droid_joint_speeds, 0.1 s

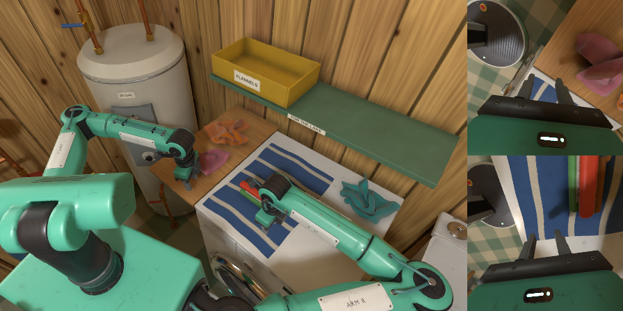R joints 85 57 -85 132 -92 92 1, 425 -223 80, 0 1 -100, 96 -28 0, 39. L joints 93 35 -90 121 92 -90 4, 463 96 102, 1 0 -100, 99 15 1, 45. Torso joints 584. Base. Camera 11 -306 899, 59 29 -75, 41 -91 -3

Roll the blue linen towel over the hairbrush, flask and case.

[0.05, 0.18, -0.17, 0.23, -0.06, -0.11, 0.06, 0.64, -0.09, -0.37, -0.05, -0.17, -0.12, 0.05, -0.50, 0.64, -0.005, 0.000, 0.000, 0.00]
